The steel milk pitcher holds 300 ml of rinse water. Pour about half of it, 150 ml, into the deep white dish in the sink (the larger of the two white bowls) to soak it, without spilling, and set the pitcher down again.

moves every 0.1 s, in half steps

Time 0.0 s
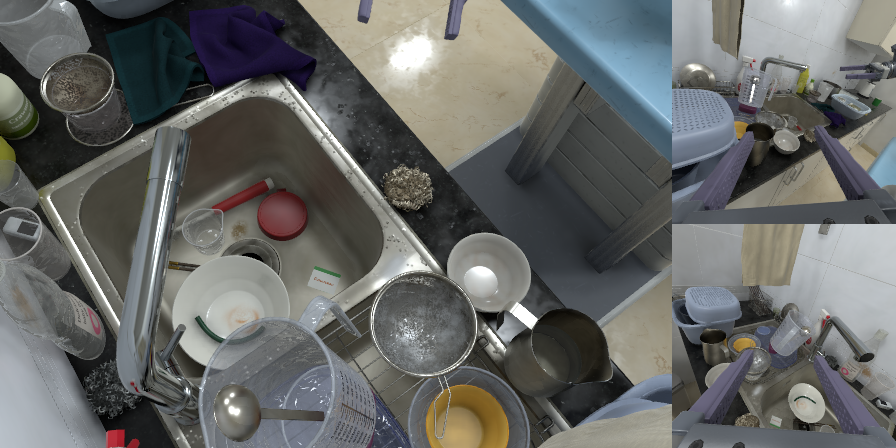C567 R519619357484537409402486512080e587551422 L615633293405527512501463593080e652556321

R500500500500500500460
R506510490505500496460
R517526475511502488465
R532550452525504477500
R548574433537510468500
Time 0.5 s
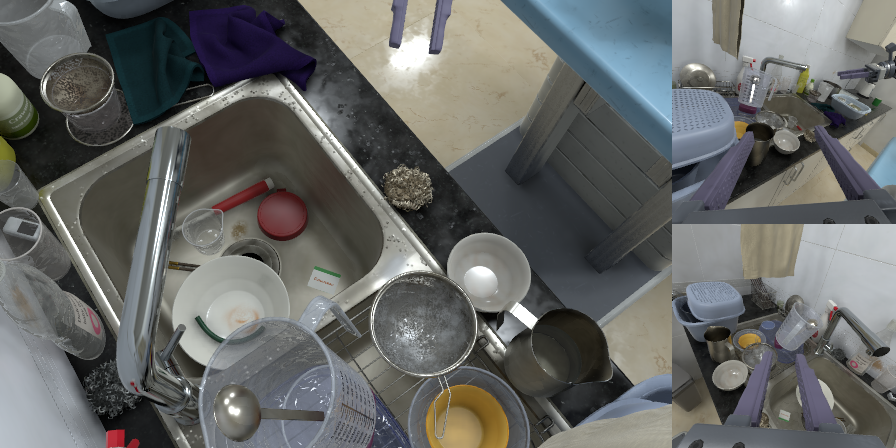C567 R522625352486546412401493512030e587551423 L615633293405527512501463593080e652556321

R560588419545516466500
R565596415546524469500
R566594418543528477500
R563590423538528483500
R559580430529526489500
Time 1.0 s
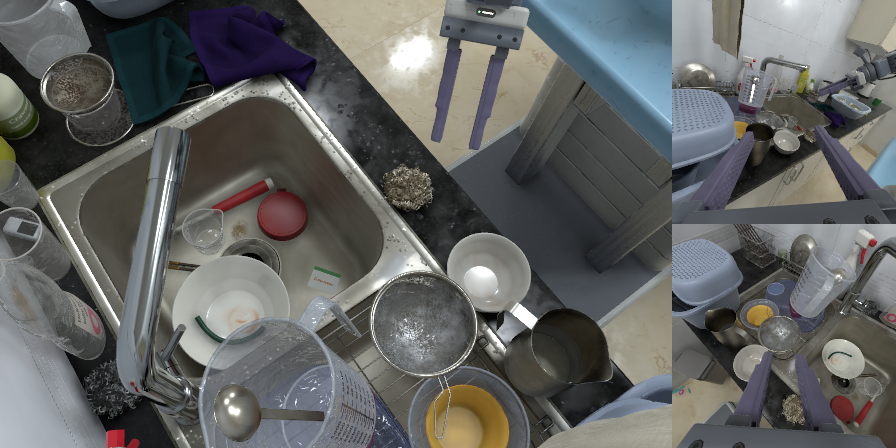C567 R535644335485573433404506529030e582550422 L615633293405527512501463593080e652556321

R552570438522524494500
R547562446517524498500
R542560451514524499500
R541558452511524502500
R540556451507524504500
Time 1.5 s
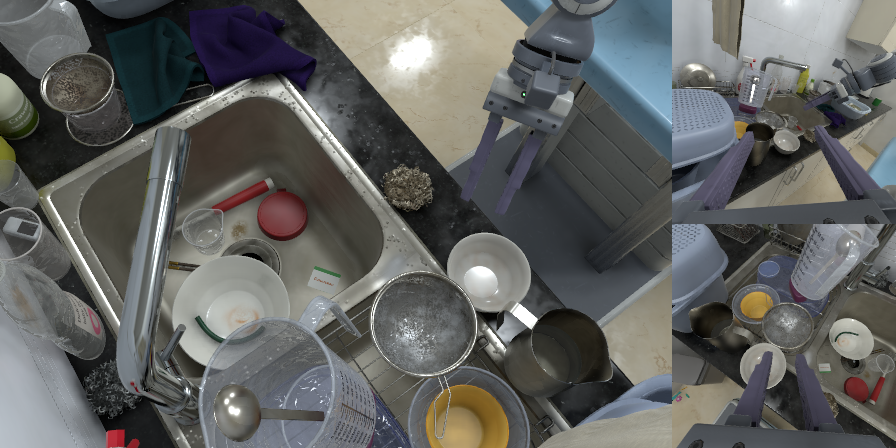C567 R544657324475580446411503545030e577552407 L615633293405527512501463593080e652556321

R542560448501524505500
R545562443498526508500
R548564440493526508500
R549562443491526508500
R543554453491522508500
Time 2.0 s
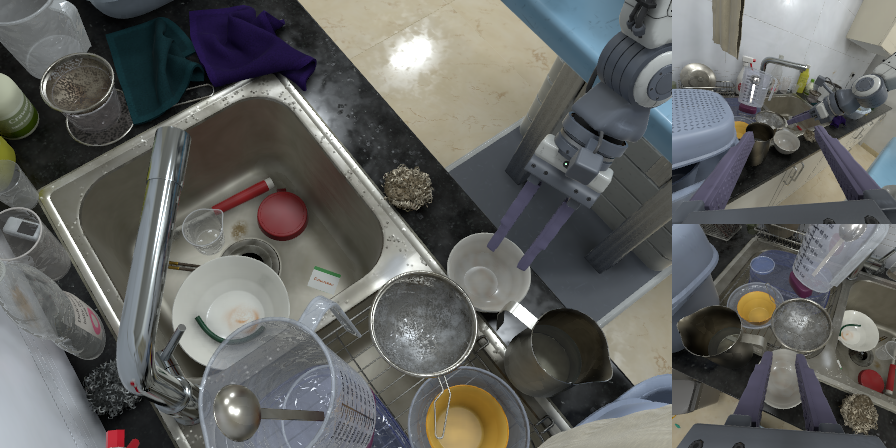C567 R554670312461577450421500561030e580558386 L615633293405527512501463593080e652556321

R537544464492516507500
R526528476493510505500
R514516487
hold
hold
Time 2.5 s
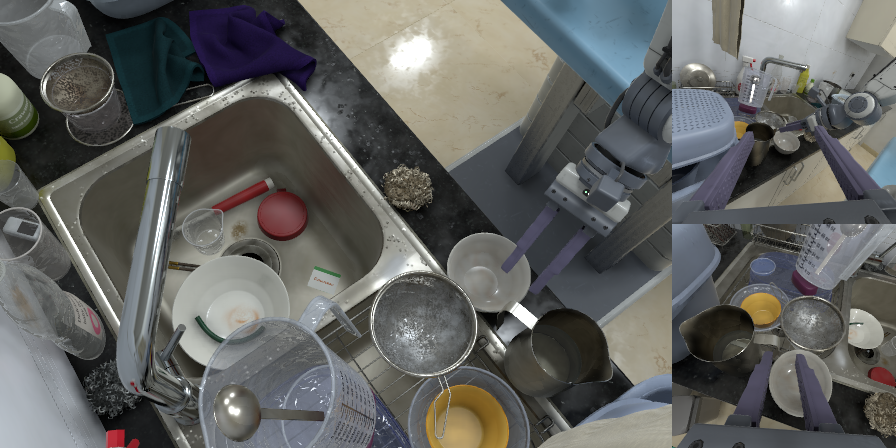C567 R558675308456574449425500566030e585564377 L615633293405527512501463593080e652556321

hold
R500502500
R498510492
R495520481
R489530471
R484538468
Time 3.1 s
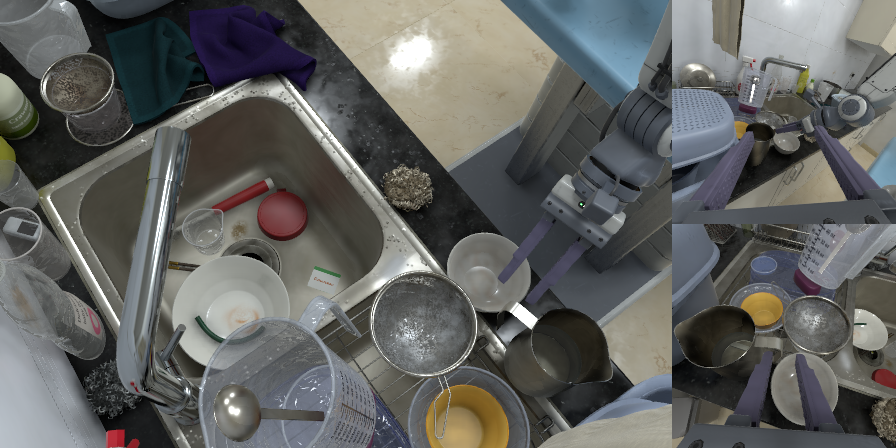C567 R557678305456574449424500565030e584566373 L615633293405527512501463593080e652556321

R480542467
R477542468
R480536475
R484528479
R491516488
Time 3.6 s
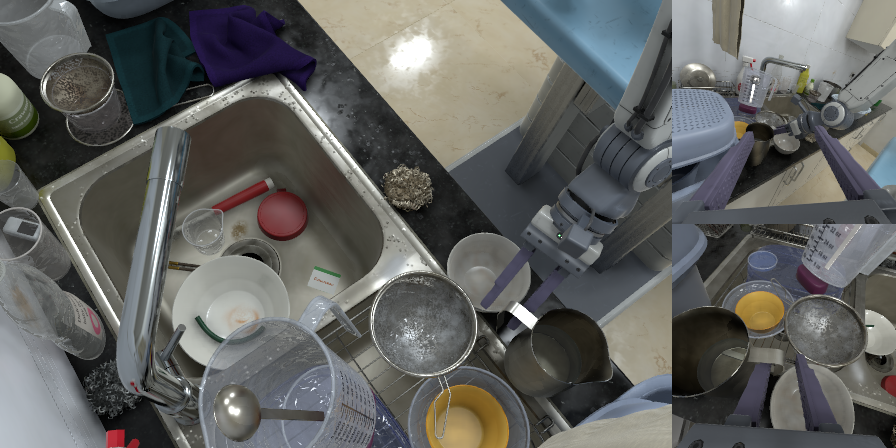C567 R553686299456574449425500566030e582573365 L615633293405527512501463593080e652556321

hold
hold
hold
R500500500500502500470
hold
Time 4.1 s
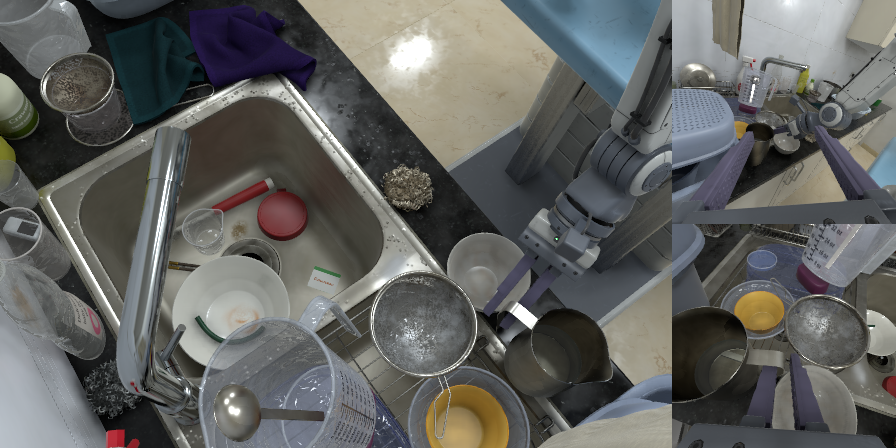C567 R553687299456574450425500566009e581574364 L615633293405527512501463593080e652556321

hold
hold
R500498500
R500490500
R500478500
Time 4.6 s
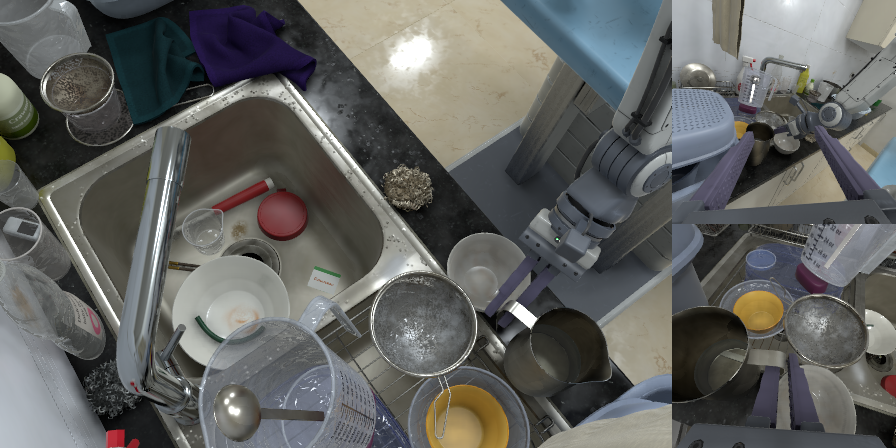C567 R553687299455574451425499566009e582574364 L615633293405527512501463593080e652556321

R501454498
R502434497
R501420498
R501418498497500498500
R500428500
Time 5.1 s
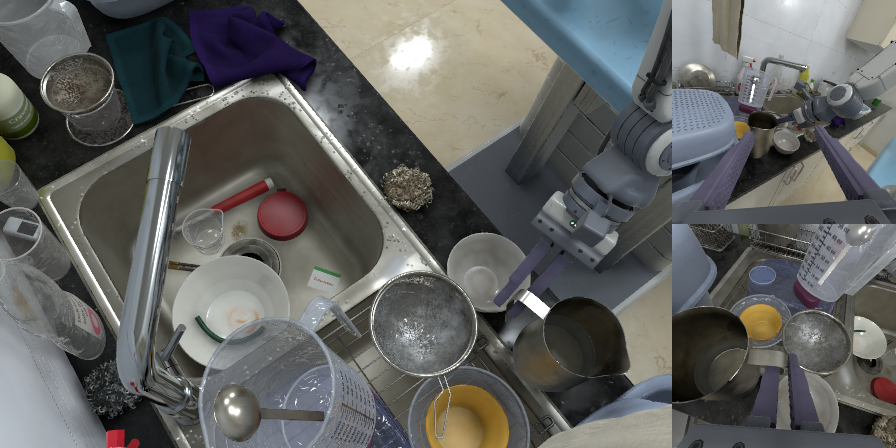C567 R553673299455574450425499566009e582567372 L615633293405527512502463593080e652556321

R501444498
R500464500
hold
hold
hold
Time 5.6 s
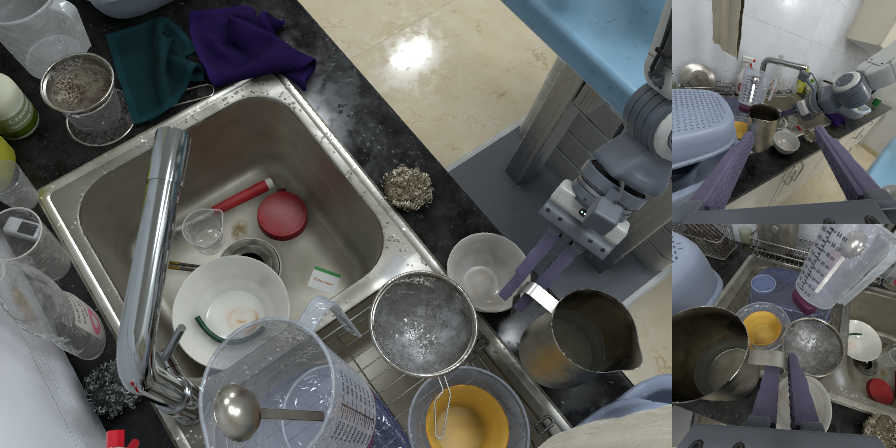C567 R552668299455574450425499566009e582564377 L615633293405527512501463593080e652556321

R503498499498500496500
hold
hold
hold
R483490513497502498500
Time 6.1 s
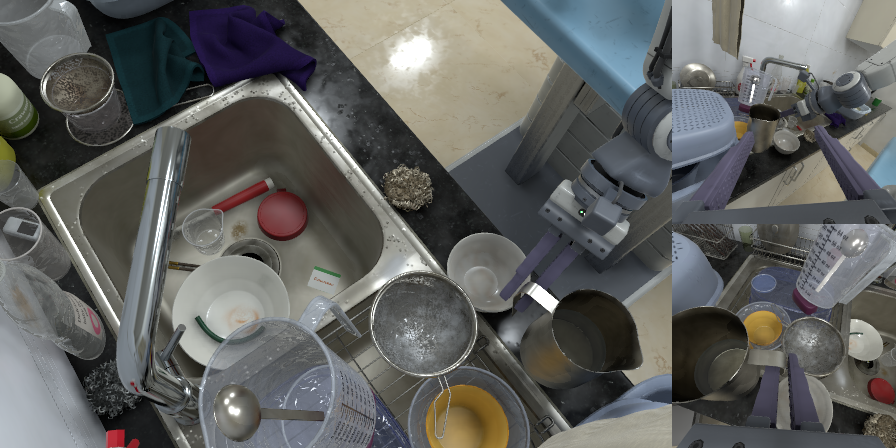C567 R553668299456574450425500566009e582564377 L615633293405527512501463593080e652556321

R461482531497504498500
R431472552498508499500
R409466570498510499500
R394462580500514500500
R387462585500514500500
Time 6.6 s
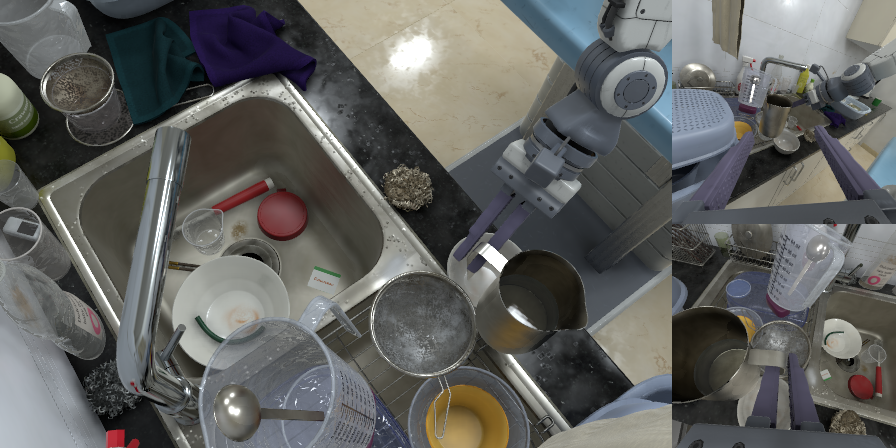C567 R536663311453574453429500570009e576559386 L615633293405527512502463593080e652556321

R384466585501514503500
R384472585501514503500
R382478584504514505500
R380486583506514506500
R377500581509512508500
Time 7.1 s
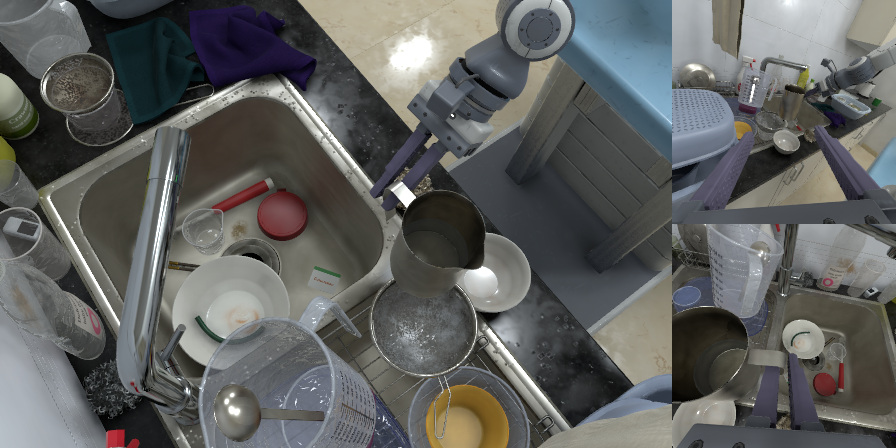C567 R512658328446574460436495577009e570556396 L615633293405527512502463593080e652556321

R377512577510510510500
R377530570514506512500
R377546561517504514500
R380560548521500516500
R383572539524498518500
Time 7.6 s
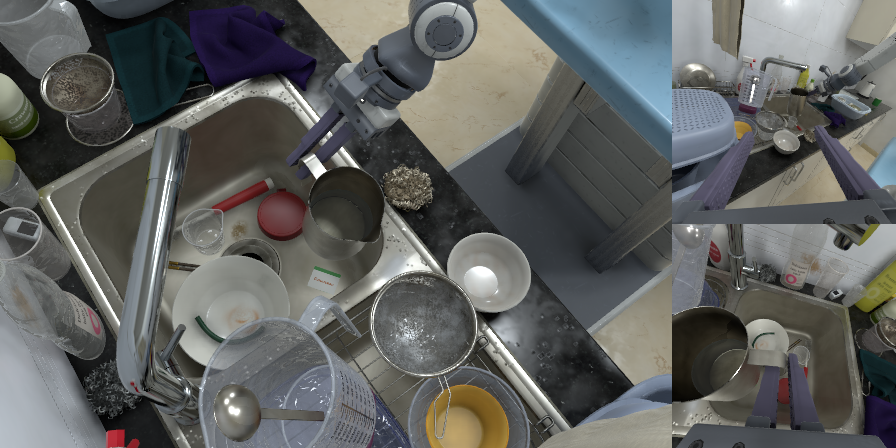C567 R486667342437573472440478577009e557560393 L615633293405527512501463593080e652556321

R385578528525492521500
R384580521525490521500
R381576510525488521500
R378572504526488522500
R373564496527486525500
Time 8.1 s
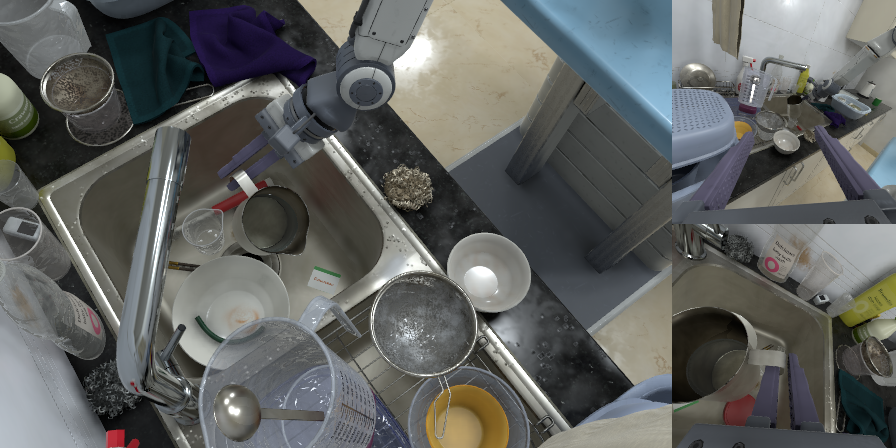C567 R461683345428566481441454566009e538576383 L615633293405527512501463593080e652556321

R371558492526486527500
R366548488524484526500
R367540483524486526500
R377530482522486522500
R393524482519488520500
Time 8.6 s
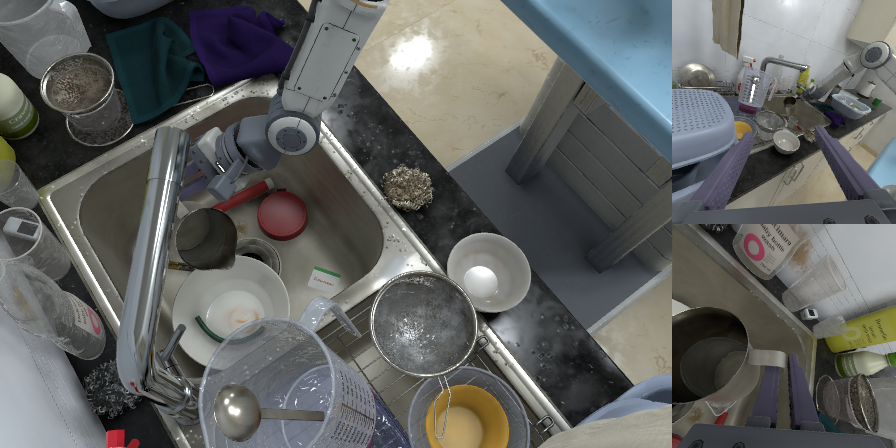C567 R434693343418556485445433550009e522597378 L615633293405527512501463593080e652556321

R417514484513490517500
R438508487511494513500
R465502489
R483498493502498504500
hold
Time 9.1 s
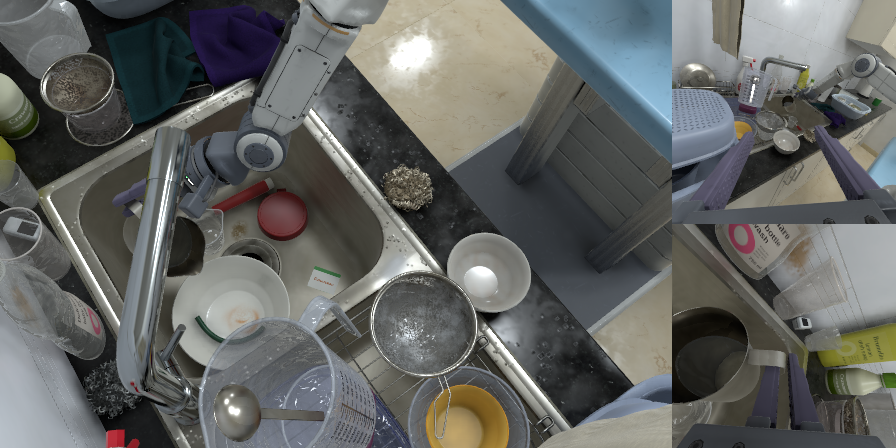C567 R424695341415550485449426544009e518607378 L615633293405527512501463593080e652556321

hold
hold
R500498500500500500500
hold
hold
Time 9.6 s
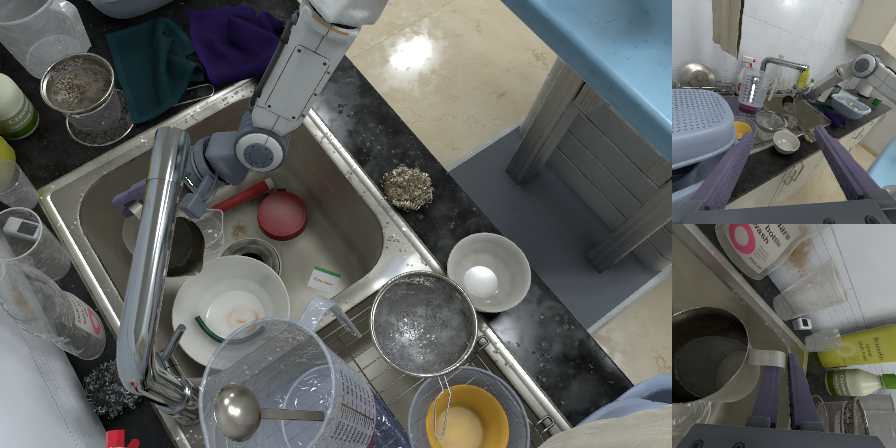C567 R424696341415550485449426544009e517608378 L615633293405527512501463593080e652556321

hold
hold
hold
hold
hold
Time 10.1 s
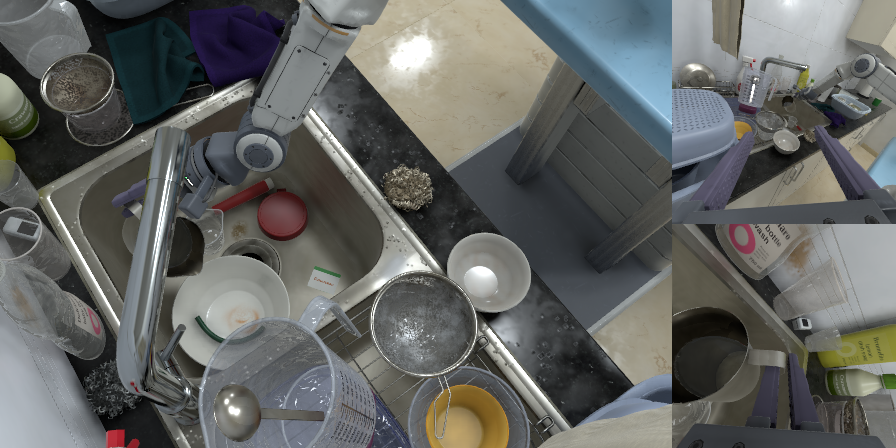C567 R424696341415550485449426544009e517608378 L615633293405527512501463593080e652556321

hold
hold
hold
hold
hold
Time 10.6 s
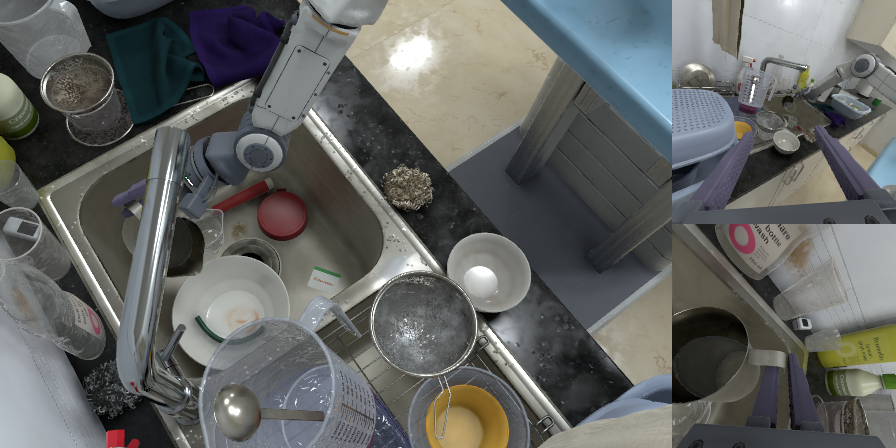C567 R424695341415550485449426544009e517608378 L615633293405527512501463593080e652556321

hold
hold
R504500498505500507500
R507502495509500512500
R512504491512500516500
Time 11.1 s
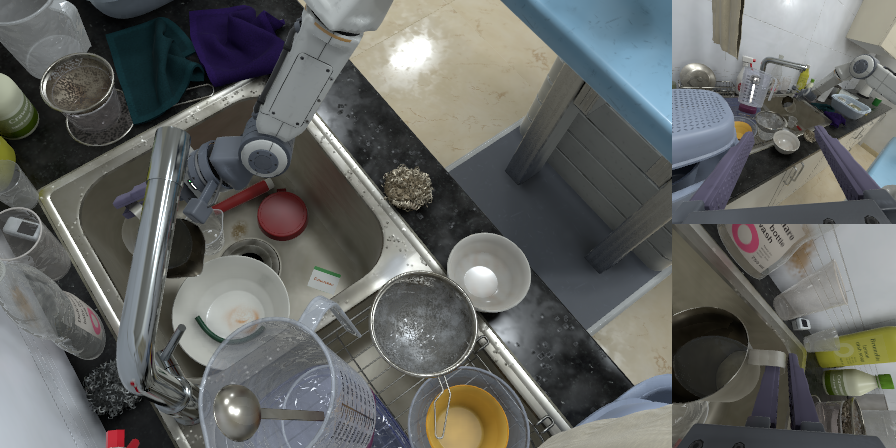C567 R424696341413547487452423541009e518609377 L615633293405527512501463593080e652556321

R512502491511500518500
R512502491510500515500
R508502493508500514500
R507500495506500510500
R506500497505500507500
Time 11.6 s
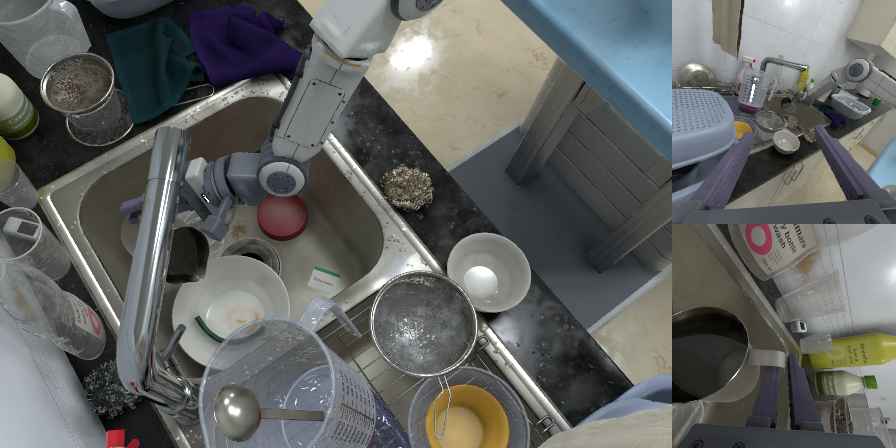C567 R426697339408539490460416536009e519613373 L615633293405527512501463593080e652556321

R505498496506500506500
R505498496506500506500
R505498496505500507500
R506500497503500506500
R505500496503500506500
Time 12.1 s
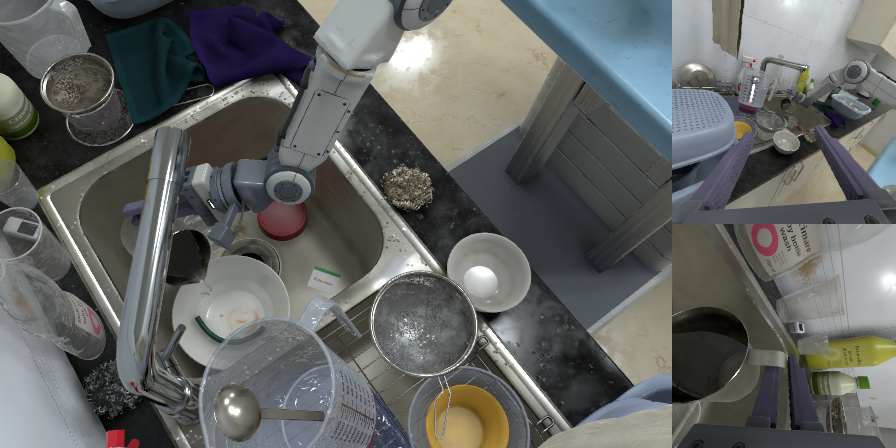C567 R427697338407535491464413533009e520615371 L615633293405527512501463593080e652556321

R505500496504500505500
R505500496506500506500
R506500497506500506500
R506500497505500507500
R505500496506500506500
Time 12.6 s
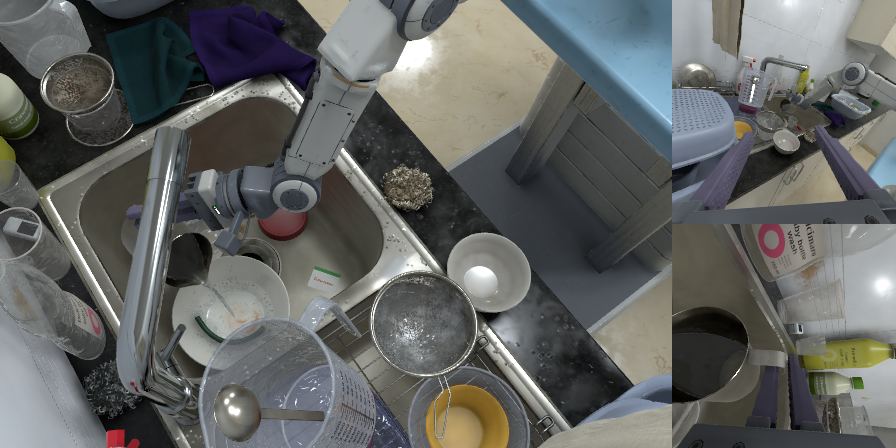C567 R428698338405531492468410530009e520617370 L615633293405527512501463593080e652556321

R506498494503500506500
R506500494504500505500
R506500494503500506500
R505500496506500506500
R505498496506500506500
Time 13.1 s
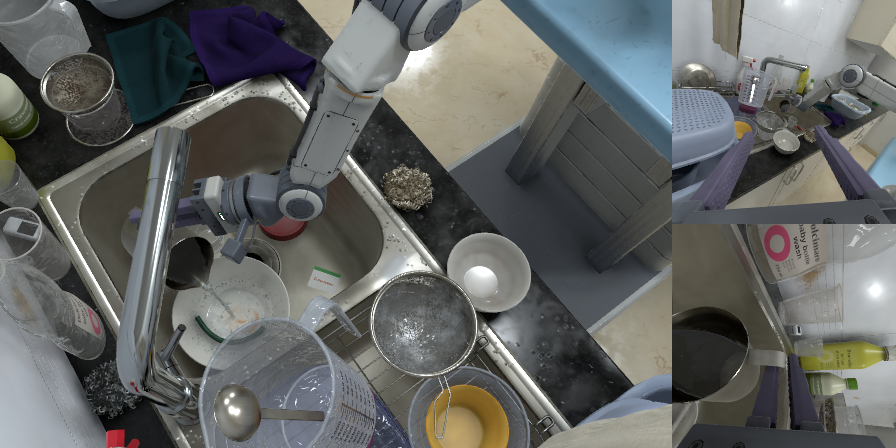C567 R429698336404528493471408526009e521619368 L615633293405527512501463593080e652556321

R506498497506500506500
R506500497505500507500
R506500497505500507500
R506500494505500507500
R506498494504500505500
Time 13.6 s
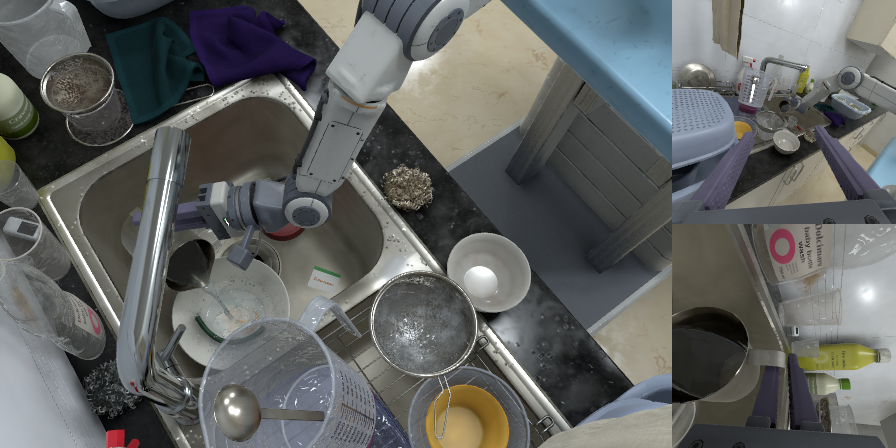C567 R430698336403523494476406523009e522622367 L615633293405527512501463593080e652556321

R507500495504500505500
R506500497506500506500
R507500495505500507500
R506500494506500506500
R505500496504500505500
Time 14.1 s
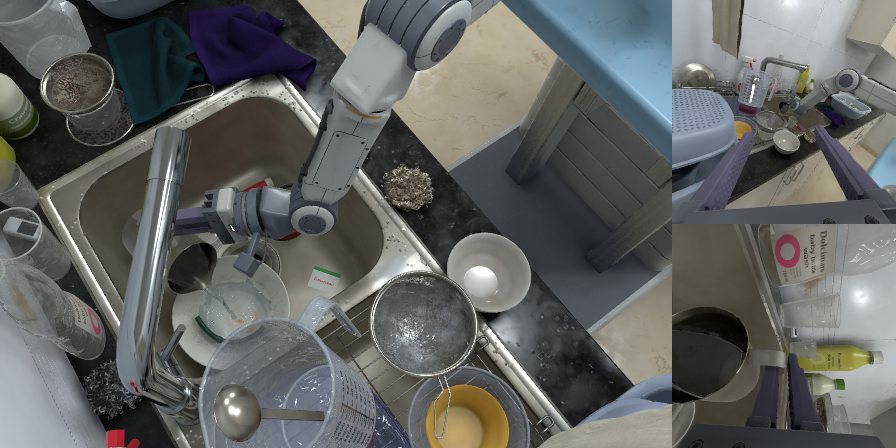C567 R431699335402520495479404519009e523624365 L615633293405527512501463593080e652556321

R502500497502500504500
hold
hold
hold
hold
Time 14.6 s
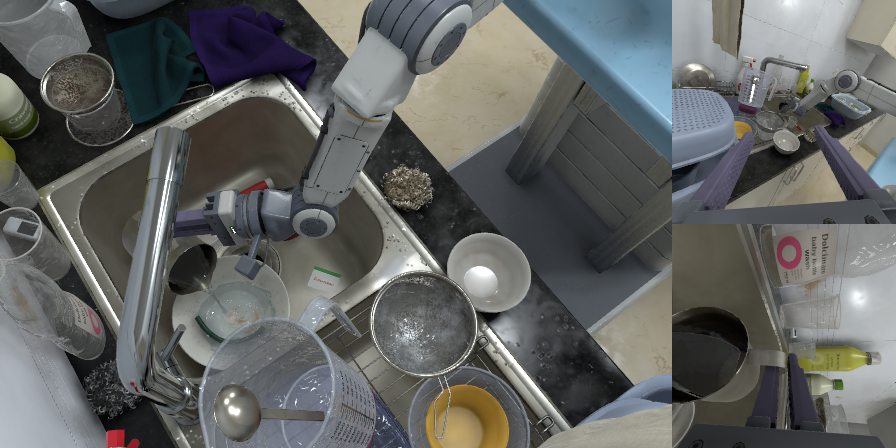C567 R431699334402519495481404519009e523625365 L615633293405527512501463593080e652556321

hold
hold
R498496503498500496500
R493494508495500493500
R488492514489500487500
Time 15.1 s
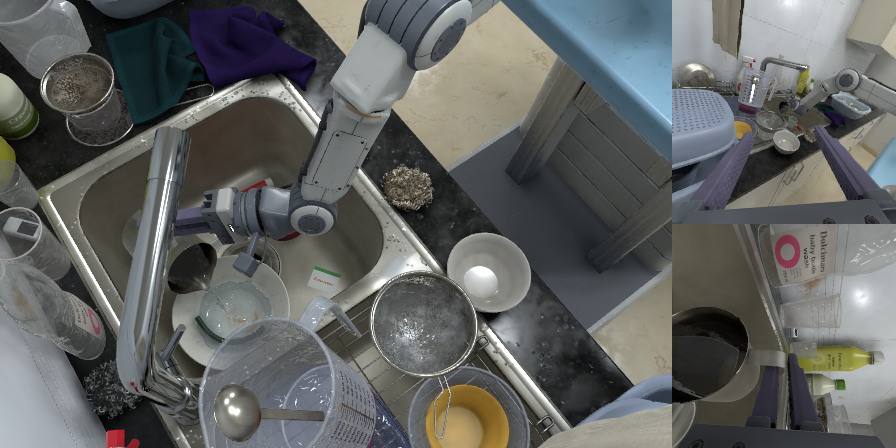C567 R431699335402522495478405520009e523624365 L615633293405527512501463593080e652556321

R483492518483500481500
R476490521477500475500
R475488523475500472500
R475486523473500471500
R479486520473500471500
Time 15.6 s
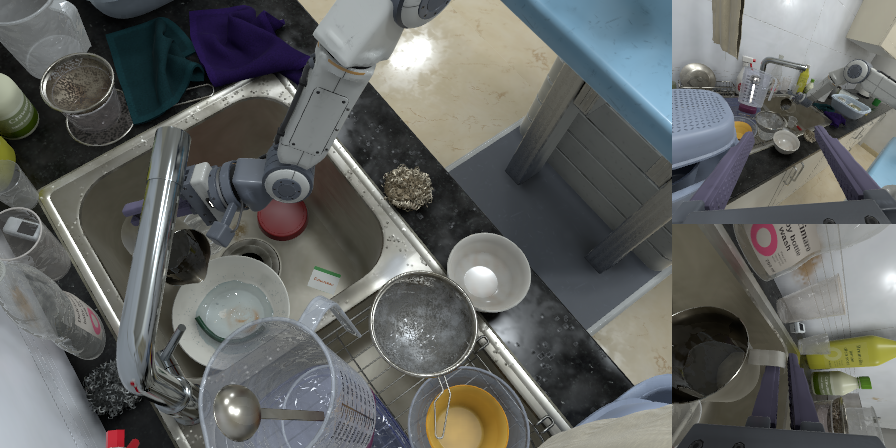C567 R426697339408538490461415535009e520614372 L615633293405527512501463593080e652556321

R481488517477500473500
R485490514481500477500
R491492508487500486500
hold
hold
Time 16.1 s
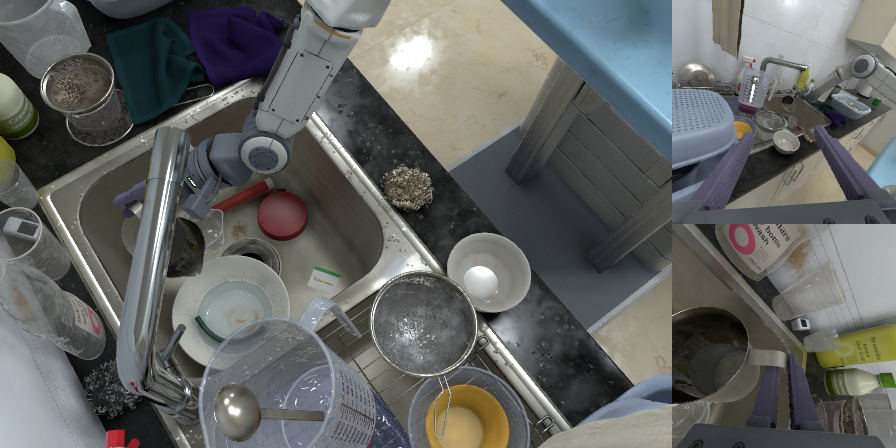C567 R424695341414548485451425544009e518608377 L615633293405527512501463593080e652556321

R500498500498500499500
hold
hold
hold
hold
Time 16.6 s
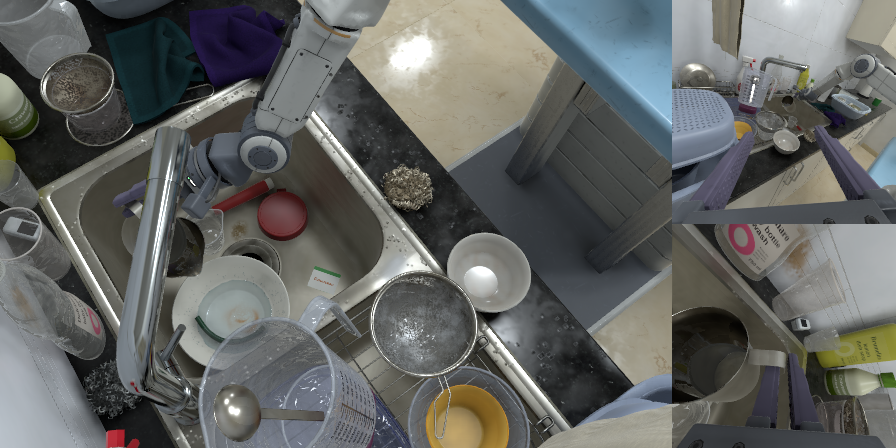C567 R424695341414548485450425544009e517608377 L615633293405527512501463593080e652556321

hold
hold
hold
hold
hold
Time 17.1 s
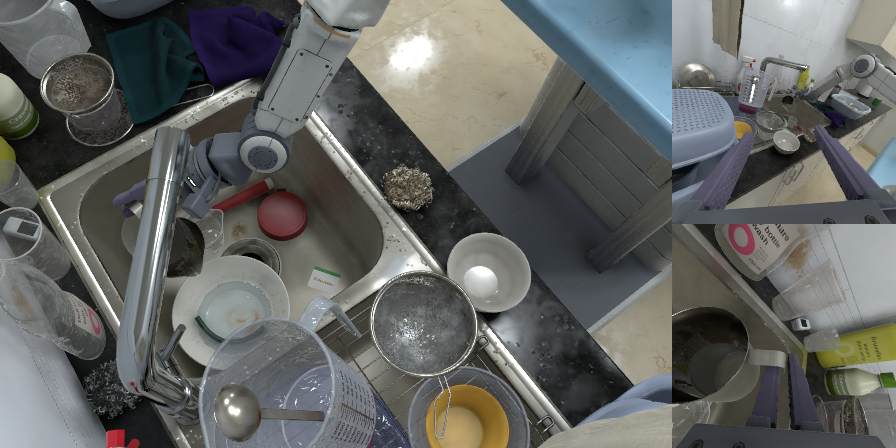C567 R424695341414548485450425544009e517608377 L615633293405527512501463593080e652556321

hold
hold
hold
hold
hold
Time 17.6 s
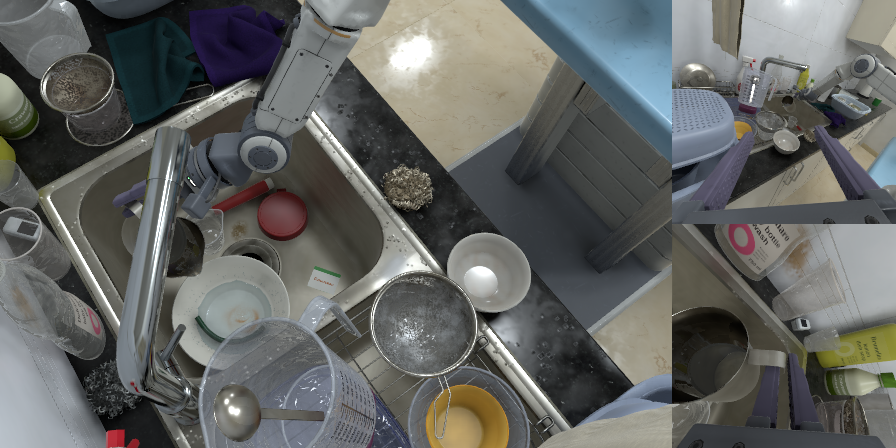C567 R424695341414548485450425544009e517608377 L615633293405527512501463593080e652556321

hold
hold
hold
hold
hold
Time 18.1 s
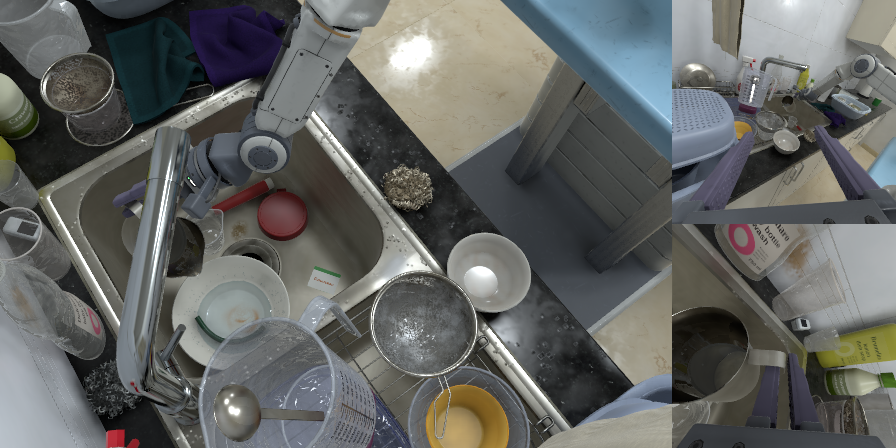C567 R424695341414548485450425544009e517608377 L615633293405527512501463593080e652556321

hold
hold
hold
hold
hold
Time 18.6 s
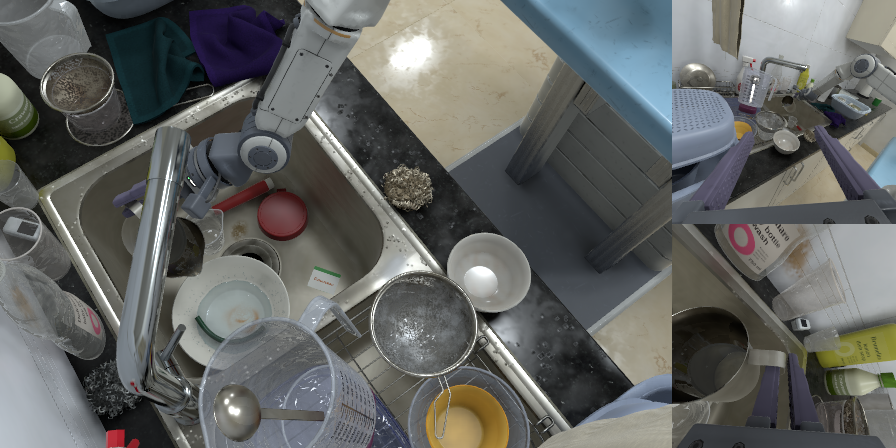C567 R424695341414548485450425544009e517608377 L615633293405527512501463593080e652556321

hold
hold
hold
hold
hold
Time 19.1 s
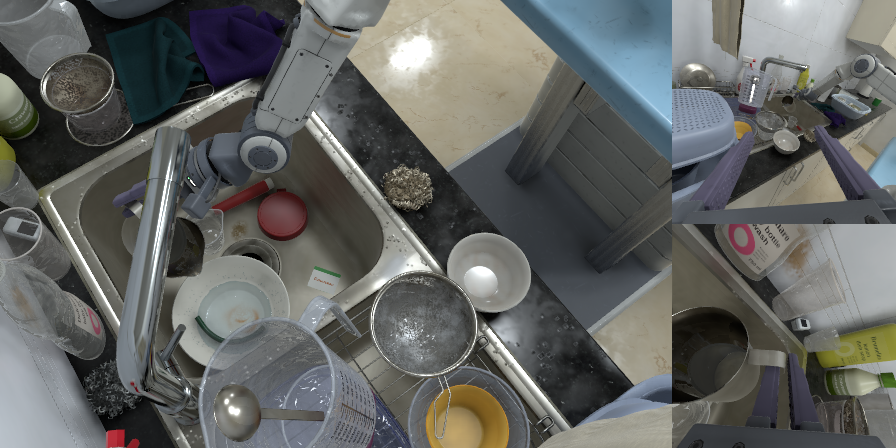C567 R424695341414548485450425544009e517608377 L615633293405527512501463593080e652556321

hold
hold
hold
hold
R504496500498500499500
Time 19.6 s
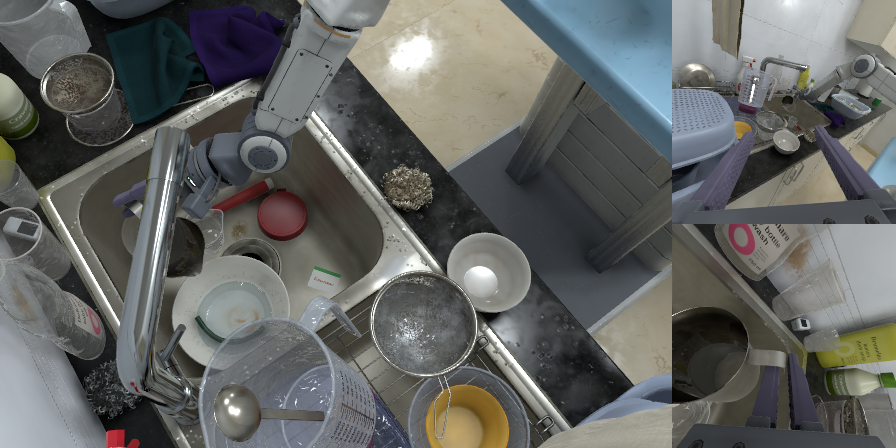C567 R424695341414548485450425544009e517608377 L615633293405527512501463593080e652556321

R523492504496502495500
R549486507492504491500
R584478514486506485500
R613470516480508479500
R631462518477510475500
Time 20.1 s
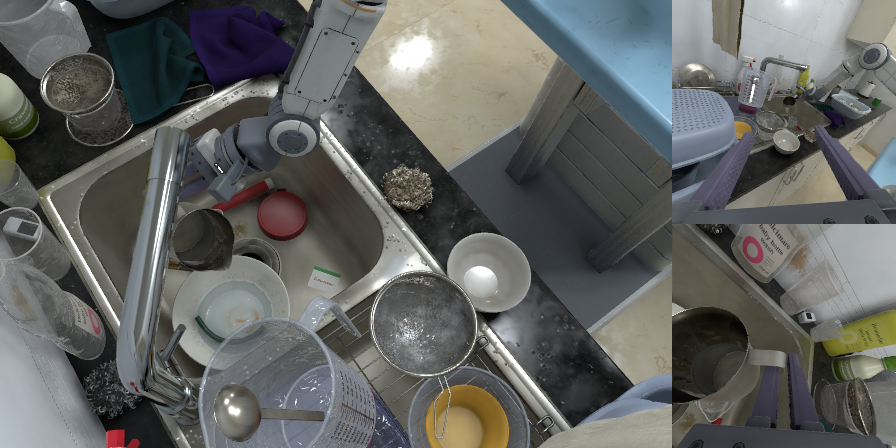C567 R438692343418555483445434552009e522598378 L615633293405527512501463593080e652556321

R636456516476510474500
R636450512474510473500
R634444508474510473500
R631436501474510473500
R628430495474510473500
